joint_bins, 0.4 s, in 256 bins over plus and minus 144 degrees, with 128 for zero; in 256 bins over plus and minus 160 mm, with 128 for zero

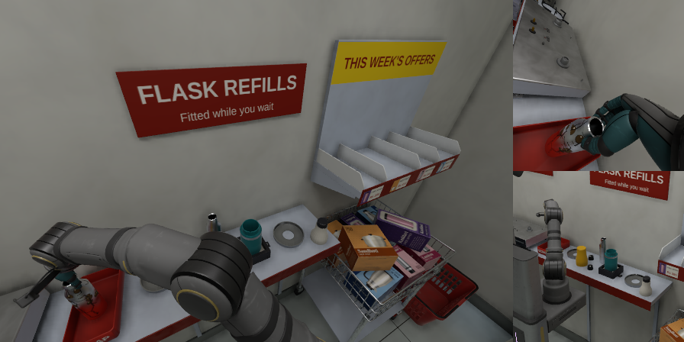R joints -38 30 11 76 -15 39 16, 461 412 156, 0 0 -100, 78 62 0, 28, tips 14 17 105, 19 59 106, 3 55 106. Torso joints 520. Base. Camera 20 120 653, 75 -37 -54, -44 -90 0

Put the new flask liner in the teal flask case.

128 128 128 128 128 128 128 159 127 121 128 127 137 128 128 139 128 128 128 128 128
